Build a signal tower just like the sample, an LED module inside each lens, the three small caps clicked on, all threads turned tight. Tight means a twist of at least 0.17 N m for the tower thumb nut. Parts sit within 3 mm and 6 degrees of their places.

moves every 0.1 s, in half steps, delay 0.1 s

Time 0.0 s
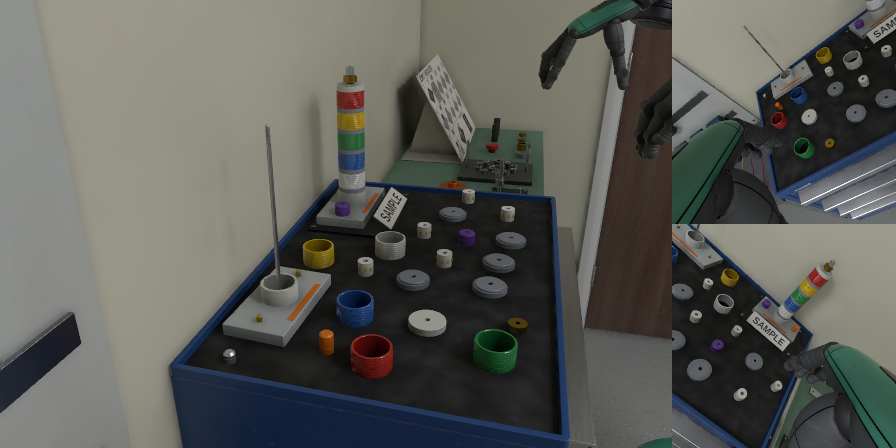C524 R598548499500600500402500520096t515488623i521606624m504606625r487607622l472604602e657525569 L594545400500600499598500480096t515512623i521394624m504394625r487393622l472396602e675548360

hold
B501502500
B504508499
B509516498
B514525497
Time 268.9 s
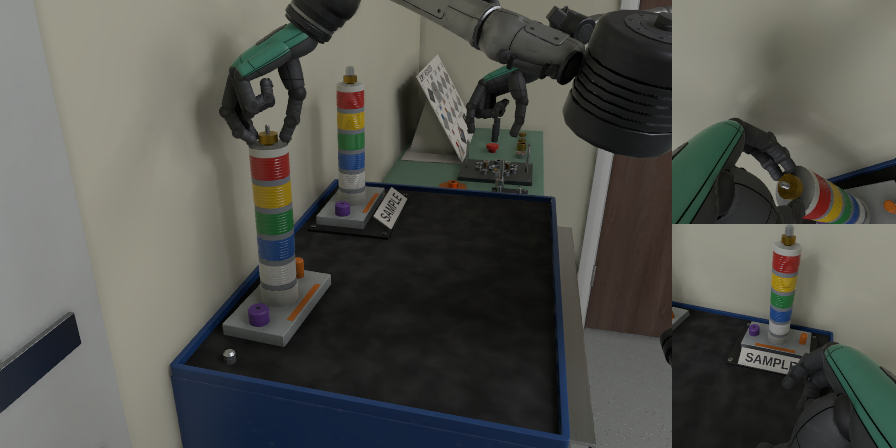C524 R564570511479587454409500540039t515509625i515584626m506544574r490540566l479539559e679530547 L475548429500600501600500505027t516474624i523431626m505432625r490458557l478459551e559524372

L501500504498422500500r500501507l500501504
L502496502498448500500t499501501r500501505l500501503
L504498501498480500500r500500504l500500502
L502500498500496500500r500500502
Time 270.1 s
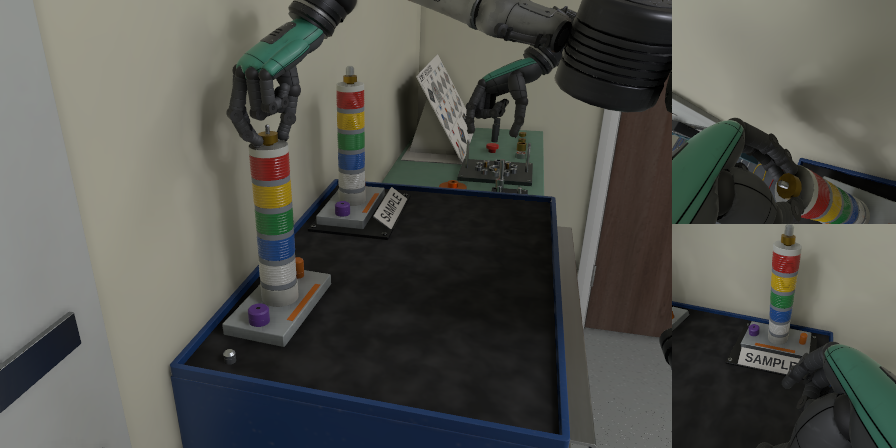C524 R564570511480587454409500540039t515509625i515584626m506544574r490540566l479539559e679530547 L475548430500600500587500549021t515470625i524435626m506434626r490460566l479461560e563520391

L502498500500502500500t501489497i499506498m500506498r500500497l500500497
L502498500t501485495i499509498m499508497l501500497
Lr500500497
Lt501486496i499509498m500509497r500500497l501499498
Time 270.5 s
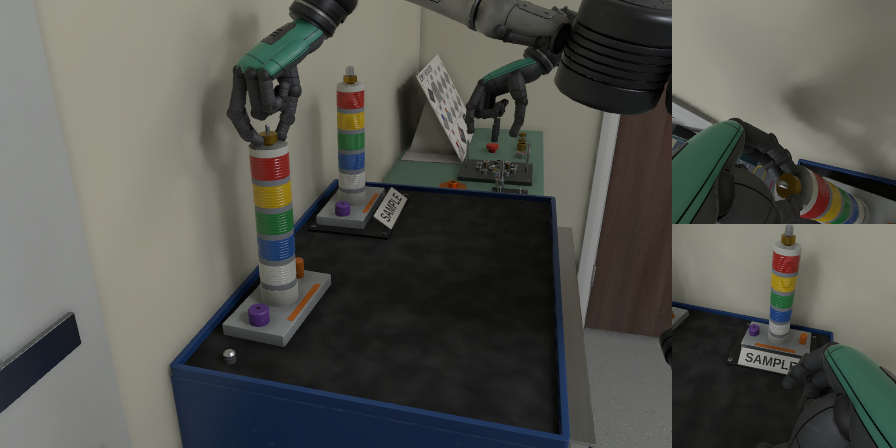C524 R564570511480587454409500540039t515509625i515584626m506544574r490540566l479539559e679530547 L475549430500600500588500548018t515468624i524436625m506434625r491460563l479461557e563520390

L502498500500506500500t500491498i499507498m500507498l500500498
L502498500500520500500t500492498m500506498r500500497l500500498
L502498500500540500500l500500498
L502498498500560498500t500489496m500507497r499499497l500499498
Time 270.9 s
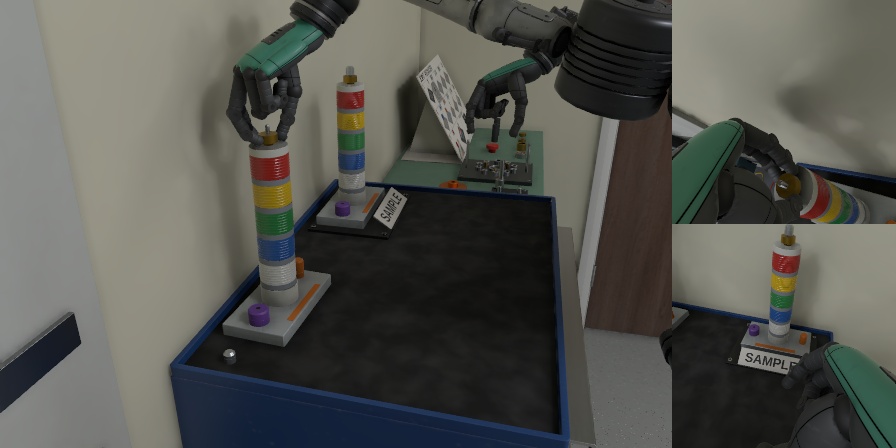C524 R564570512480587454409500540039t515509625i515584626m506544574r490540566l479539559e679530547 L475549430500600500592501538017t516468624i524437625m506435625r491460560l479460554e562520386

L502498498500560498500t500491497i499505499m500506498l500499498
L502498498502536500500t500489497m500507498l500499498
Lt500487496i498507498m500507497r500499499
Lt499486496i498508498m500508497r500499499l500499499
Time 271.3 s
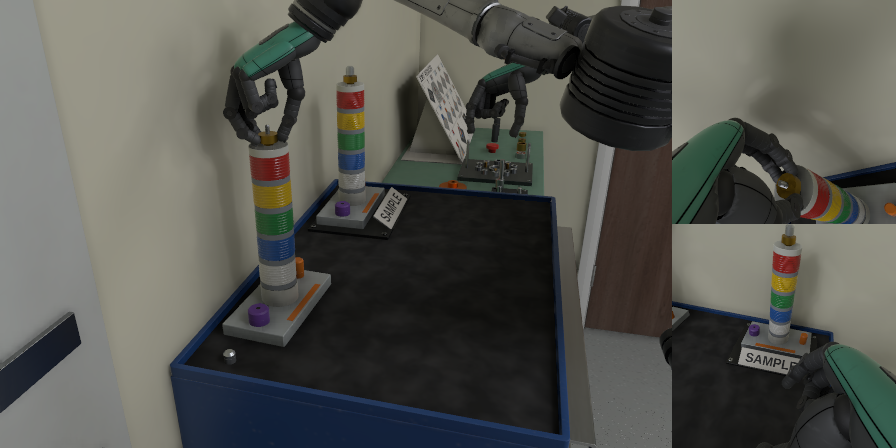C524 R564570511479587454409500540039t515509625i515584626m506544574r490540566l479539559e679530547 L475549429500600500600500505017t516468624i524436625m506435625r490459557l478459552e559523374

Lt499491497i499506498m500506498r500499499
L500498498500498500500t499495499i500503499m500503499
L500498498500492500500t500499500i500501500m500501500r500500501l500501500
L500498500500486500500t501500500i500499500m500499500
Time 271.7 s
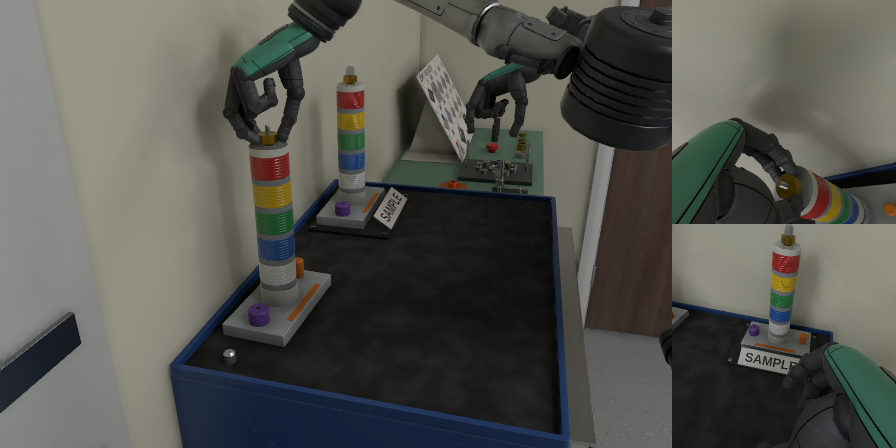C524 R564570511479587454409500540039t515509625i515584626m506544574r490540566l479539559e679530547 L475549429500600500600500507018t516469624i524437625m506435625r490458556l478458551e559523374

L500498500500478500500t500501500i500498500m500498500
L500500500500464500500t500501500i500497500m500498500
L500500500500446500500t500502500i500497500m500497500
L500500502498440502500t500503500i500496500
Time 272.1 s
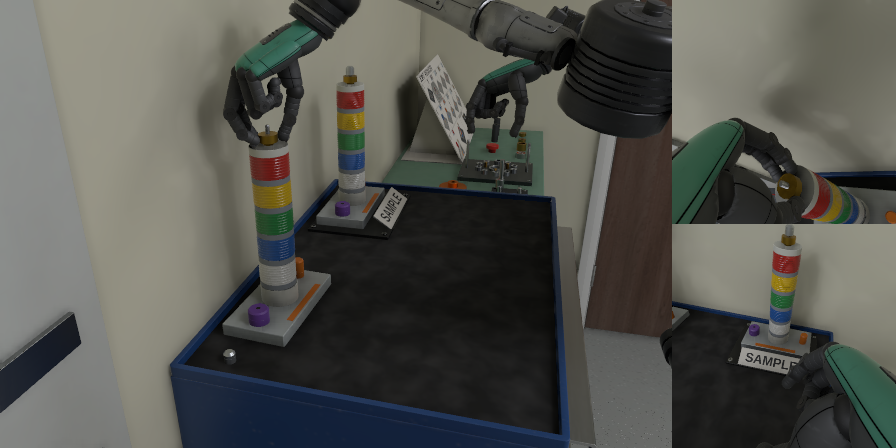C524 R564570511479587454409500540039t515509625i515584626m506544574r490540566l479539559e679530547 L475549429500600501596500529023t516471624i524434626m506432625r490458557l478459551e560522379

L500498502498464502500
L502498502498488500500t500503500r500501502l501500501
Lr500500503l501501503
L500500498t499502500r500501503
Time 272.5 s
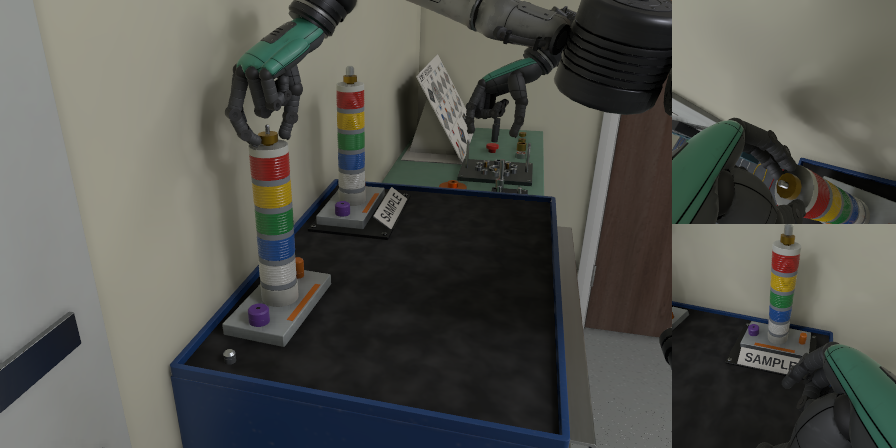C524 R564570512479587454409500540039t515509625i515584626m506544574r490540566l479539559e679530547 L475548430500600500587500550029t516474624i524430625m506430625r490459558l478459552e563520391

Li499500500l500501505
Lt499501500r500500502
Lt500496500i500505500m500504500r500500505l500500505
L502500502t500495500m500505500
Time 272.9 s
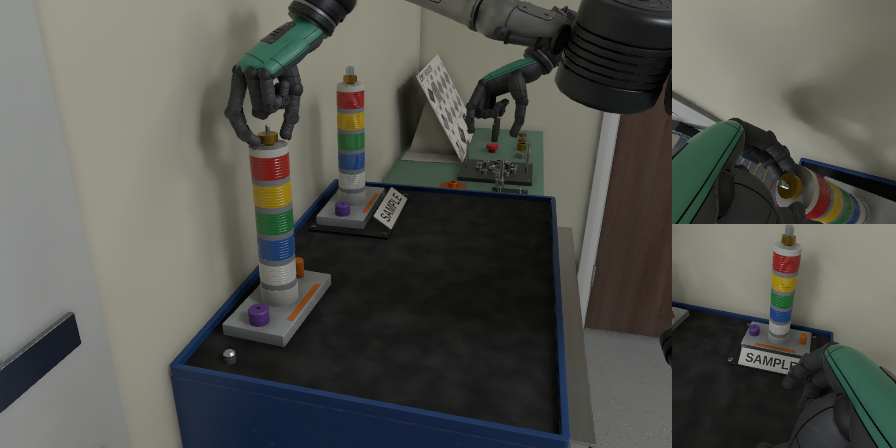C524 R564570511479587454409500540039t515509625i515584626m506544574r490540566l479539559e679530547 L475548429500600500587500550030t515475624i524431626m506431625r490459562l478461557e563520392

L502500502i500506500m500505500
L502500500502502500500t500496500i500505500m500501500
L502500502502504500500t499500500i500502499m500502499
L502500502500504500500t500496499i499503499m500504499l501500499
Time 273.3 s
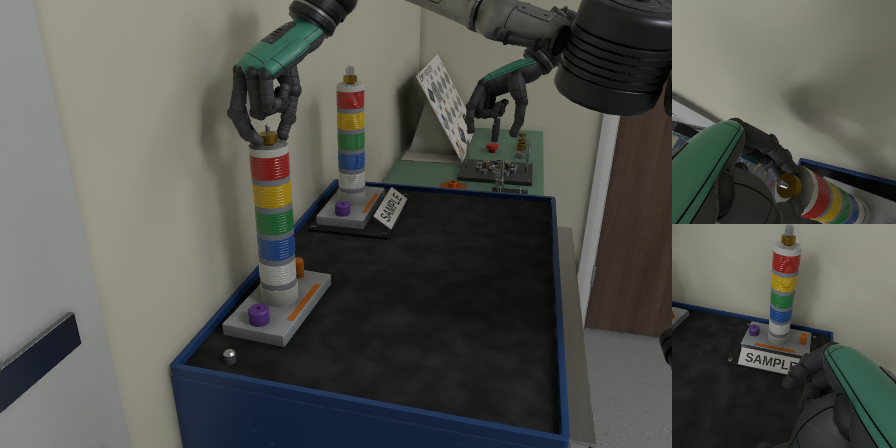C524 R564570511480587454409500540039t515509625i515584626m506544574r490540566l479539559e679530547 L475549429500600500587500549020t515470624i524436626m506434626r490459566l478461560e563520391

Lt501490497i498506498m500507498r500500497l501500497
Lt502485495i498509497m500509496
Lr500500497l501500497
L502498500500504500500i499510497m500510496r500500497l501500498
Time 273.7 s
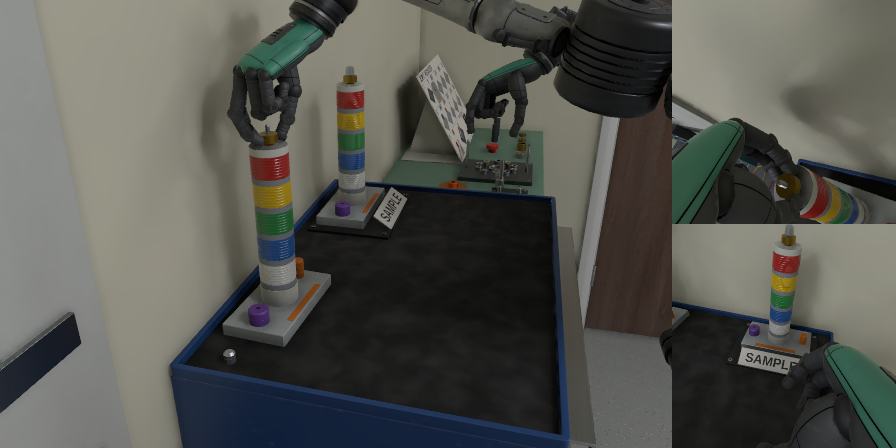C524 R564570511480587454409500540039t515509625i515584626m506544574r490540566l479539559e679530547 L475549430500600500588500548017t515468624i523436625m506435625r490459563l479461557e563521390

L502498500500520500500t501486496l500500498e489498467
L502498500500534500500t500487496i499509498m500509497r500500497l500500498
L502498500500538500500t500488496i499507498m500508497l500500498
L502498500500538500500t500491497i499506498m500506498r500499497l500499498
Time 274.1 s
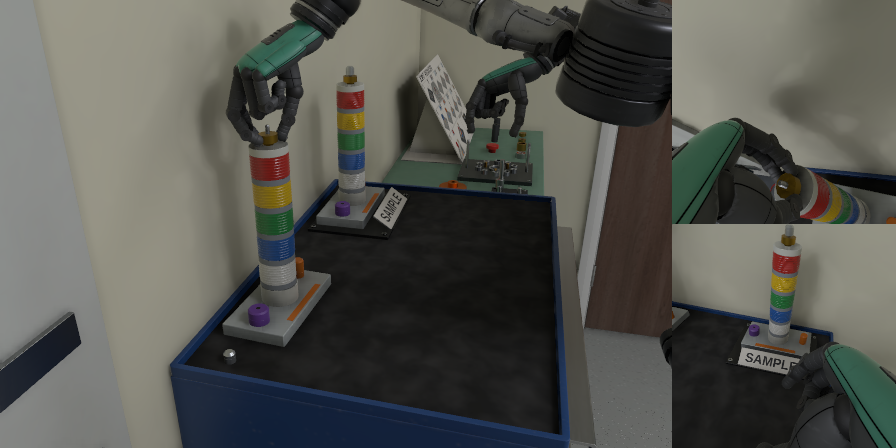C524 R564570511479587454409500540039t515509625i515584626m506544574r490540566l479539559e679530547 L475549429499600500595501532017t515468624i524437625m506435625r490460560l479460554e561521384

L500498500500538498500l500499498
L500498500502538498500l500499498
L502498500502538500500r499499498
L502498500500538500500
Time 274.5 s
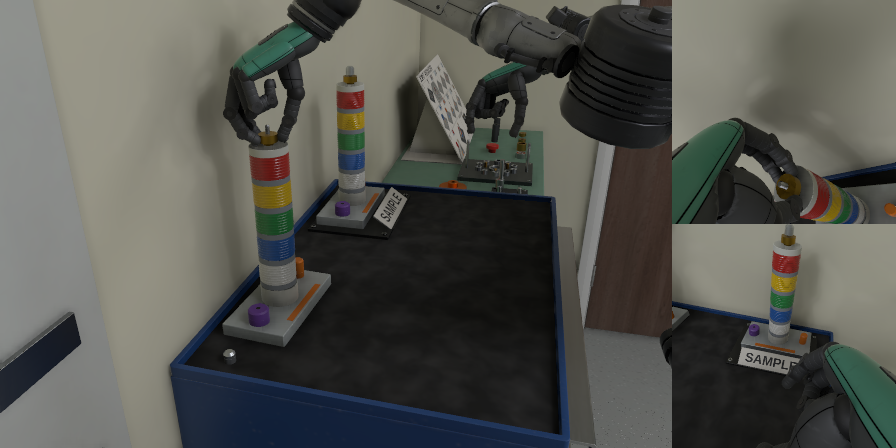C524 R564570511480587454409500540039t515509625i515584626m506544574r490540566l479539559e679530547 L475549429500600500600500503018t515469624i524437625m506436625r490459557l478459552e560523375

L500498500500538500500e498502474
L500498498500536500500
L500498498500536500500
L500498498502538498500
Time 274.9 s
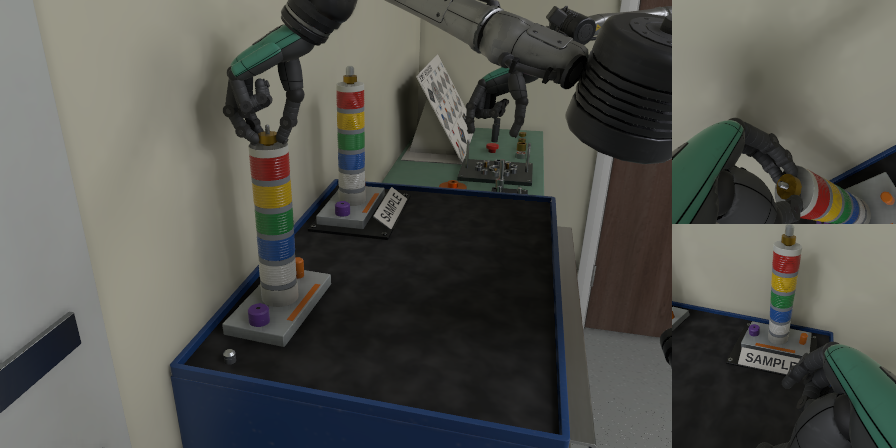C524 R564570511479587454409500540039t515509625i515584626m506544574r490540566l479539559e679530547 L475549429500600500597500475018t516469624i524437625m506436625r490458556l478459551e559524369

L500498498502538498500
L500500498500538500500
L500500498500538500500
L500498498500538500500
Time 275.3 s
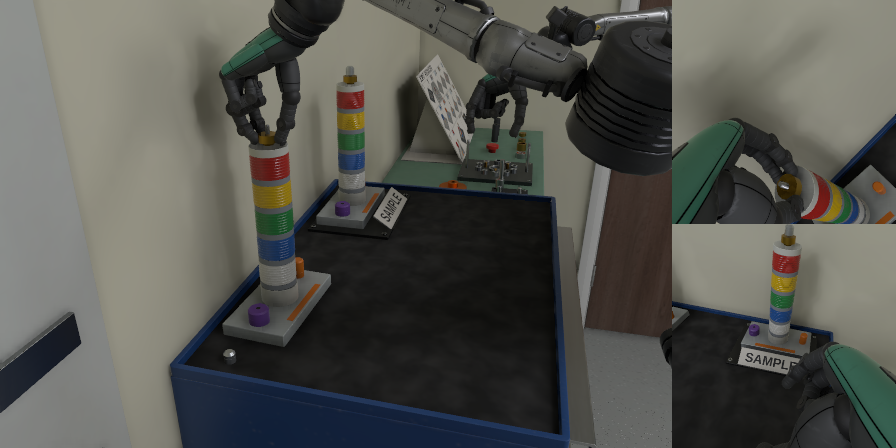C524 R564570511479587454409500540039t515509625i515584626m506544574r490540566l479539559e679530547 L475549429500600500586500448017t516469624i524437625m506437625r490458556l478459551e559526368

L500500498500538500500t498489497i499505499r500499500l500499499
L500500498500538500500
L500500498500538500500
L500500498500532500500
